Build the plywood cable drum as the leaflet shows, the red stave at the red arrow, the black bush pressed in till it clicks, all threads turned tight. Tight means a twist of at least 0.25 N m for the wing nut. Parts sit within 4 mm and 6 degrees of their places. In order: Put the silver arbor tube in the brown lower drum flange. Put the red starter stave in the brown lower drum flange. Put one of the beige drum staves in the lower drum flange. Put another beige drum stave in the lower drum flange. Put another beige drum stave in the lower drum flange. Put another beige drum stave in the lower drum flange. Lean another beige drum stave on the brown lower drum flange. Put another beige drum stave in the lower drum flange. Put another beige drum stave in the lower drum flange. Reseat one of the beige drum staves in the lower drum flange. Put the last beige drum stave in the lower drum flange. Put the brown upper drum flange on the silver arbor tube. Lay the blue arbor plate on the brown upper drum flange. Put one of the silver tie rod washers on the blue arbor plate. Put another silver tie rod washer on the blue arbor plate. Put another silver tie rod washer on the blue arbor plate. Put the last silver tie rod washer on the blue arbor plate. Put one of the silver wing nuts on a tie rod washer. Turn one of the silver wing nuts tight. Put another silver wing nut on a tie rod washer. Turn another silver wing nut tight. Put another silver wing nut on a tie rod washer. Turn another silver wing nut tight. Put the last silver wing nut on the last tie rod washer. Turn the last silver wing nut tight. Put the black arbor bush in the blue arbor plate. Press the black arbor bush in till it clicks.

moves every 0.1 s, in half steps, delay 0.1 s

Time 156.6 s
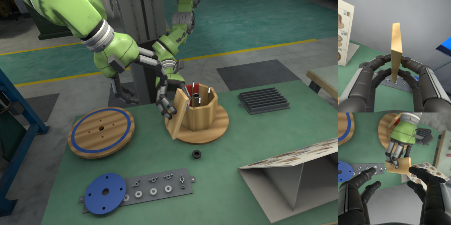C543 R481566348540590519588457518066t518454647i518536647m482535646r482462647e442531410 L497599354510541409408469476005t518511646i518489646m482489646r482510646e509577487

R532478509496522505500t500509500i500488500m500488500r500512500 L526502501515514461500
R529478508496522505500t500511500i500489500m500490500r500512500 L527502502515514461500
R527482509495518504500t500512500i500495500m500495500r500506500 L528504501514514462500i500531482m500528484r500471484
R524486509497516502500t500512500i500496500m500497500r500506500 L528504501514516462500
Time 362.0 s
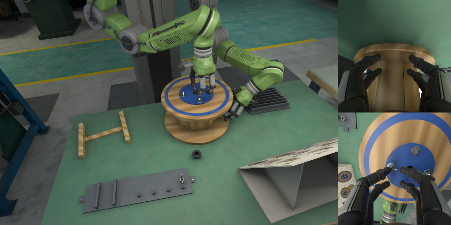C543 R520613398500600500479500598014t519487647i518517647m482517647r482482646e458572438 L547653411431572498503500400060t519538646i518462646m482462647r482538647e545594473

R489504486500556500500t499506500i500495500m500495500r500505500e496502498 Li500501501
R493502490500540500500t499506500i500495500m500495500r500505500
R496502495500522500500t500505500i500495500m500495500r500505500
Ri500495500m500495500r500505500
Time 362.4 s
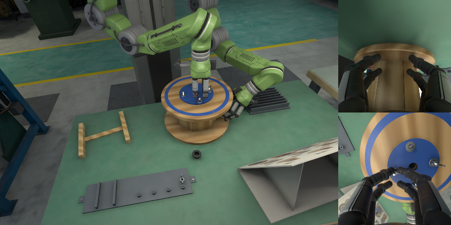C543 R519613396500600500510500599001t518494647i518512647m482512647r482488647e458573437 L547653411431572498503500400060t519538646i518462647m482462647r482538647e545594473

Ri500495500m500495500r500505500
R500500500500500500500i500495500m500494500r500505500 Lt501501501
Ri500494500r500505500
Rt500510495i500486493m500488494r500512494
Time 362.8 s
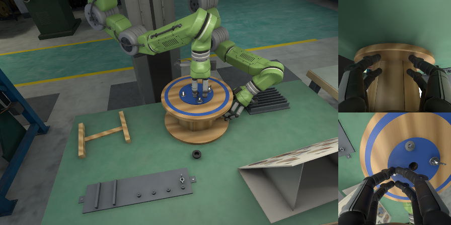C543 R519613396500600500511500599000t519495648i518508648m482507647r482493647e458573437 L547653411431572498503500400060t519538647i518462647m482462647r482538647e545594473

Rt500504498i500495498m500496498r500504498
Ri500496498
R500504500t500504498i500494497m500495498r500504498
R500518500r500505498 Lt500501500
R500528500i500494497
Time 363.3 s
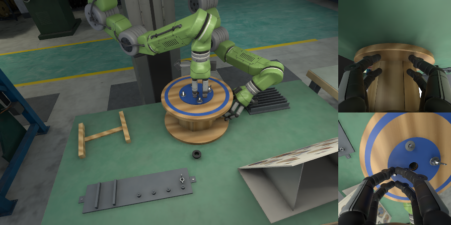C543 R519615396500600500511500599000t519495647i518507647m482506647r482493646e458574437 L547653411431572498504500400060t519538647i518462647m482462647r482538647e545594473

R500524500m500495498r500504498
R500514500i500495498
R498506501t500503498
R498502501500510500500
